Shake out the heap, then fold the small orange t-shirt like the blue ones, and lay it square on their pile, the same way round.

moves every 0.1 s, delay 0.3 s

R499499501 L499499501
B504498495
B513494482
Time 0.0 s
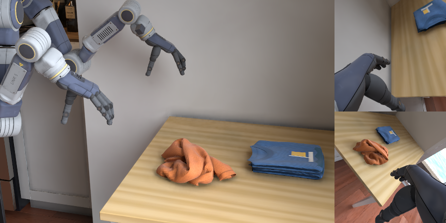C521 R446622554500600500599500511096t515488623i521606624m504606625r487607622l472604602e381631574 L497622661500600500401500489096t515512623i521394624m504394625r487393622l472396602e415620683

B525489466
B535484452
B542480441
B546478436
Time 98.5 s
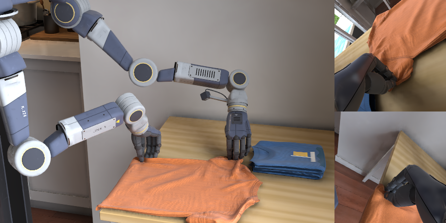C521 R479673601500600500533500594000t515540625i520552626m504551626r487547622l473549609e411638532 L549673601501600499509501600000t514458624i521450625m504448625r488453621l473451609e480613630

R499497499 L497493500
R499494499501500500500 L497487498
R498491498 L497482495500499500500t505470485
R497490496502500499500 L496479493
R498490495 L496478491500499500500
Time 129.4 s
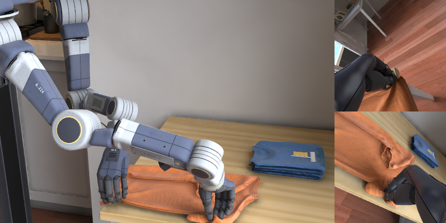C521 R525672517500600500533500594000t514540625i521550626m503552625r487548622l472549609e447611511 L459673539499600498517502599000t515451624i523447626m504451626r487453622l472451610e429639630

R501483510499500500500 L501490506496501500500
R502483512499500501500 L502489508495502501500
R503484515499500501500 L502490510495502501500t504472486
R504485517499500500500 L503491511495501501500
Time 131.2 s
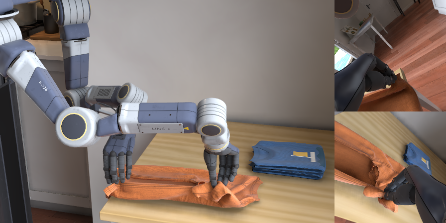C521 R528655530498600495533505594000t514541625i521550626m503552625r487548622l472549609e449610512 L462662547495598481521520596000t515450624i523447626m504451626r487453622l472451610e426640637

R504502522 L504502514494501502500
R504504521499500500500 L503503513494501502500
R504507518499500500500 L503505512495502501500
R504510517498500500500 L502507511496502501500
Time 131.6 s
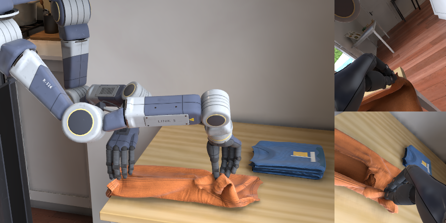C521 R531654539497600492533508594000t514541625i521550626m503552625r487548622l472549609e451609516 L463662552493596473523528593000t515450624i523447626m504451626r487453622l472451610e423640641

R503512515 L502507509495501501500
R503512512499500500500 L502508508495501501500
R502512509499500500500 L501509507496501501500
R501513508499500500500 L501508505496501501500
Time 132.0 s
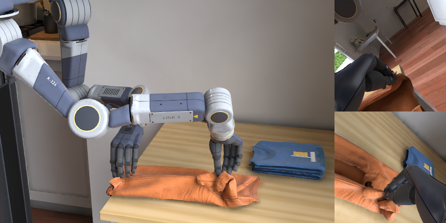C521 R533657547496599490533510594000t514541625i521550626m503552625r487548622l472549609e454608521 L465664557490593466525536590000t515450624i523447626m504451626r487453622l472451610e421640644

R500513505499500500500 L500508504496501501500
R499512504499500500500 L500508503497501501500
R500511503499500500500 L500508502497501501500
R499509501 L499506501
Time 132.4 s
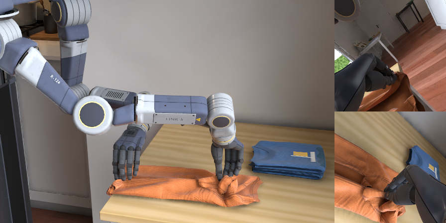C521 R534662551496599489533512594000t514541625i521550626m503552625r487548622l472549609e455608525 L466667560488591460525542587000t515450624i523447626m504451626r487453622l472451610e419640645

R499504501 L499504501499501500500
hold
hold
hold
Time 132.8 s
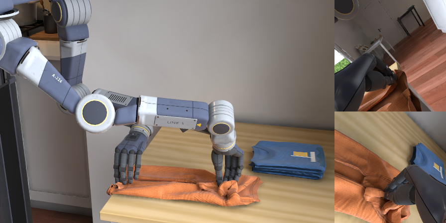C521 R535668552495599487533514594000t514541625i521550626m503552625r487548622l472549609e456608527 L466671561486588455526547585000t515450624i523447626m504451626r487453622l472451610e419640646

hold
hold
R499499499
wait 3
R499500501t505530486i499485493m501494496r500501500l500502500 L499500501t504476488i497515493m501508495r500498500l500499500
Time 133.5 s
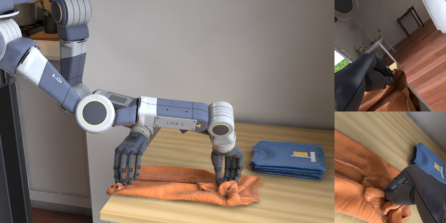C521 R535669552495599487533513594000t514541625i521550626m503552625r487548622l472549609e456608527 L466671561486588455527547584000t514450624i523447626m504451626r487453622l472451610e419640645

R499500502t503513494i500499499m501502499r500507500l499508501 Lt502494496i498504497m500498498r500493500l499491501
R499499503t502492499i502510500m501511500r499520502l499519501 L500500502t501515501i499494499m500486501r499483500l499485501
R499499503t503484500i503515500m501511500r500514500l500520500 L500499503t500524502i500489500m500484500r500486500l499484500
R499498502t502482500i501515499m501513501r501508499l501512499 L500498502t502520501i499489500m500486500r501492499l501491499
R499497502t501490500i500509499m500507500r501505499 L500497502t500512500r501494500l501495499
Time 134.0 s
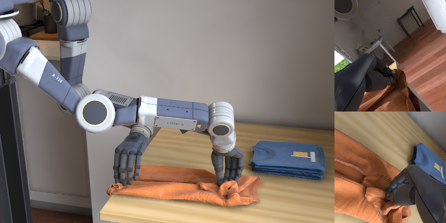C521 R535669553495599487533513594000t512542624i519553626m503554625r487552622l471554610e456608527 L466671561486588455527547584000t514451623i522445626m504449625r487449622l472446610e419640646

R500497501t500497500i500502500 L500497502l501497499
R499496501 L499496501t500499500i500501500m500502500r500498501l500500499
R498493500501501500500t500501500 L499494499504498499500t500498500l500501500
R497490499502503499500m500500501 L499491498508497498500t500495500m501500500r500505500l500505500
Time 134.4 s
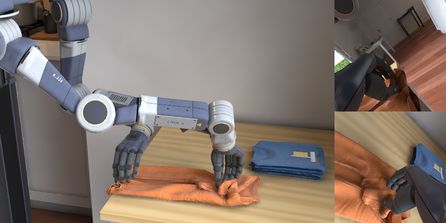C521 R535668554496599487533513594027t515526624i521568625m504568625r488566622l472569609e456608527 L466670562486588455527547584023t515472624i521434625m504433625r488435621l472433609e419640646

R496485498503503499500 L499487498510497497500t500499500m500501500r500501500l500500501
R495481497504503499500 L499484497510497497500l500499500
R495478497504503498500m500499500 L500482496510497497500m500501500
R494476497503502498500 L500481496510497497500t500501500
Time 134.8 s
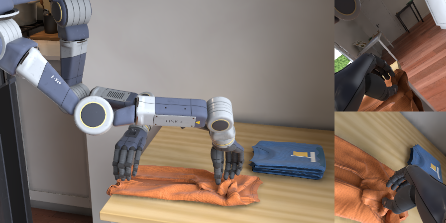C521 R535666554496599489535512593027t515526624i521567626m504568625r488568622l472569609e455609526 L466668562488591460525541588020t515470624i521435625m504435625r488436622l473434609e419640646

R494477498503502499500e495501490 L500481497510497497500
R495478498503503499500 L500483497510497498500
R495482497503503499500 L499486497510497498500
R496486498503502499500 L499489497509497497500
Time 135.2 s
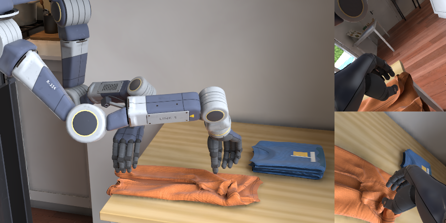C521 R533655552498600495539505592026t515526624i521567626m504567626r488568622l472569609e451612522 L467660561494597477522524595020t515470624i521436625m504436625r488435622l473433609e422640643

R498492499502501499500 L499493499506498498500
R499497500501501500500
hold
hold
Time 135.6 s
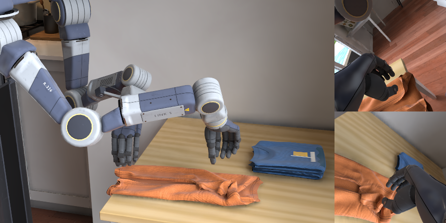C521 R531648551500600500542500591026t515526624i521567626m504567625r488568622l472569609e449613519 L467654560499600490518510598020t515471624i521436625m504436625r488435622l473433609e426640637

R499499501
L499500500
R499499502 L499501500
hold
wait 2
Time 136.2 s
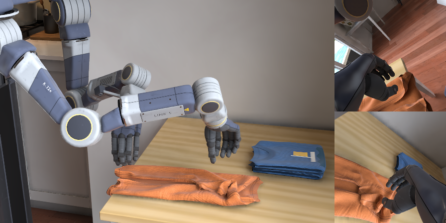C521 R531648551500600500543500590026t515526624i521567626m504567625r488568622l472569609e449613519 L467654560499600491518509598020t515471624i521436625m504436625r488435622l473433609e426640637

R491503500t500504500i500494500m500495500r500494500l501495500 L500500496501499500500t500498500i500502500r500503500l500503500
R483506499 L501501491502498500500t501491498i500505499m500502499
R476509498t500504500m500495500 L502503488502498500500t500497500i500502500m500501500
R472510498m500499500l500498500 L504503486502498499500t501492498i500504499m500503500
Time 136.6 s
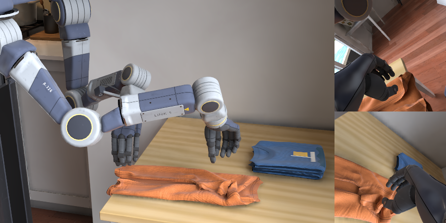C521 R531648552500600500543500590026t515526624i521567626m504567625r488568622l472569609e449613519 L467654560499600491518509598020t515471624i521436625m504436625r488435622l473433609e426640637

R469512499t500507498i500495499m500498499 L504503485502498499500t500501500i500501500m500499500
R468513499t500501500i500499500 L504503484502498500500t500495498i500504499m500501499e504497484
R470514499t500504499i500497499m500498499 L504505485502498500500t499505501i500498500m500501500
R473514499t500498501i500502500m500501500 L503505487502498499500i500498501
